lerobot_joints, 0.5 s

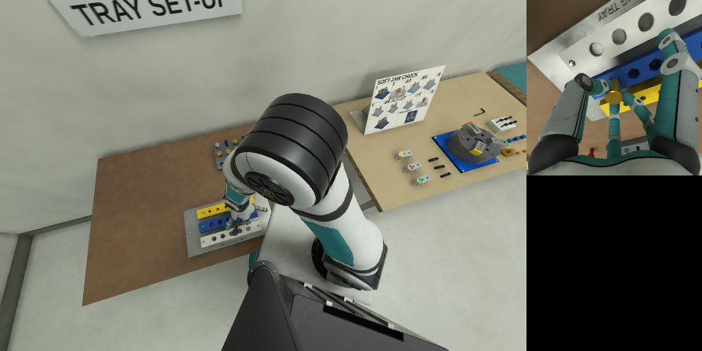R joints -78 30 136 0 14 33, 135 342 71, 0 0 -100, 72 70 0, 21, tips 0 -18 145, 90 -29 144, 11 14 145, -11 16 145, -96 -31 142. Torso joints 803. Base. Head 18 66. Camera -3 208 875, 39 12 -91, 30 -95 0
{"j1.pos": -77.6, "j2.pos": 30.2, "j3.pos": 135.7, "j4.pos": 0.1, "j5.pos": 14.0, "j6.pos": 33.3, "grip.pos": 13, "thumb_x.pos": 0.0, "thumb_y.pos": -17.8, "thumb_z.pos": 144.9, "index_x.pos": 89.8, "index_y.pos": -29.0, "index_z.pos": 144.4, "middle_x.pos": 10.9, "middle_y.pos": 14.4, "middle_z.pos": 145.4, "ring_x.pos": -10.9, "ring_y.pos": 15.8, "ring_z.pos": 145.2, "little_x.pos": -96.4, "little_y.pos": -31.4, "little_z.pos": 142.1, "t1.pos": 802.6, "forward.pos": 0.0, "left.pos": 0.0, "turn_left.pos": 0.0, "pan.pos": 17.6, "tilt.pos": 65.7}

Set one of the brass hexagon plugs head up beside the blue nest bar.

{"j1.pos": -77.6, "j2.pos": 32.2, "j3.pos": 135.1, "j4.pos": 0.2, "j5.pos": 12.5, "j6.pos": 33.3, "grip.pos": 4, "thumb_x.pos": 0.0, "thumb_y.pos": 2.0, "thumb_z.pos": 132.0, "index_x.pos": 90.3, "index_y.pos": -29.0, "index_z.pos": 144.7, "middle_x.pos": -1.2, "middle_y.pos": -2.2, "middle_z.pos": 133.6, "ring_x.pos": 0.2, "ring_y.pos": 0.8, "ring_z.pos": 134.4, "little_x.pos": -96.1, "little_y.pos": -31.3, "little_z.pos": 142.4, "t1.pos": 802.7, "forward.pos": 0.1, "left.pos": 0.0, "turn_left.pos": 0.0, "pan.pos": 17.5, "tilt.pos": 65.7}
